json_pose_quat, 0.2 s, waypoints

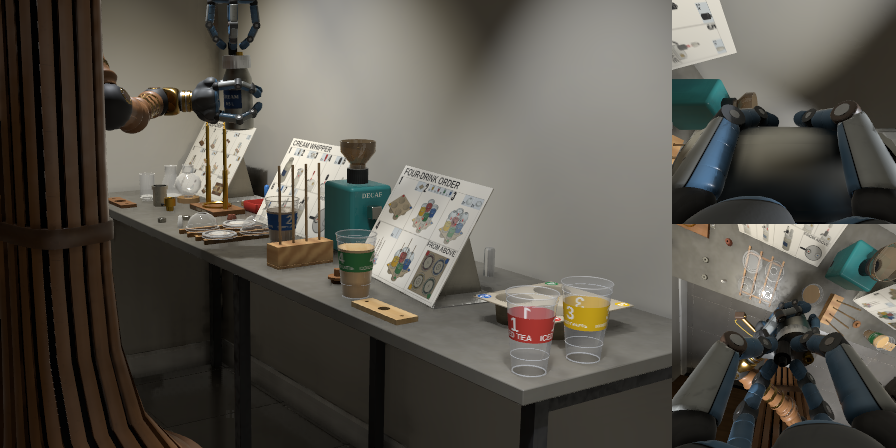R 538 62 576, 0 0 -100, -63 -78 0, 32, tips 0 -26 179, 26 0 179, 0 26 179, -27 0 179. L 570 0 421, 71 -71 2, 49 51 71, 39, tips 0 33 175, 25 2 173, -3 -26 173, -25 -2 172. Base. Camera -1282 -1993 604, 72 66 -19, 68 -74 1
{"right": {"position": [0.538, 0.062, 0.576], "rotation": [0.001, 0.942, -0.334, -0.002], "gripper": 0.032, "thumb": [0.000, -0.026, 0.179], "index": [0.026, 0.000, 0.179], "middle": [0.000, 0.026, 0.179], "ring": [-0.027, 0.000, 0.179]}, "left": {"position": [0.570, 0.000, 0.421], "rotation": [0.715, 0.494, 0.494, 0.000], "gripper": 0.039, "thumb": [0.000, 0.033, 0.175], "index": [0.025, 0.002, 0.173], "middle": [-0.003, -0.026, 0.173], "ring": [-0.025, -0.002, 0.172]}, "base": [0.000, 0.000, 0.000]}

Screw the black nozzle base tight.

{"right": {"position": [0.538, 0.063, 0.575], "rotation": [0.002, 0.968, -0.250, -0.001], "gripper": 0.023, "thumb": [0.000, -0.021, 0.179], "index": [0.021, 0.000, 0.179], "middle": [0.000, 0.021, 0.179], "ring": [-0.021, 0.000, 0.178]}, "left": {"position": [0.570, 0.000, 0.422], "rotation": [0.712, 0.496, 0.497, 0.000], "gripper": 0.024, "thumb": [-0.001, 0.007, 0.161], "index": [0.008, -0.016, 0.165], "middle": [0.017, -0.008, 0.164], "ring": [-0.010, 0.018, 0.165]}}
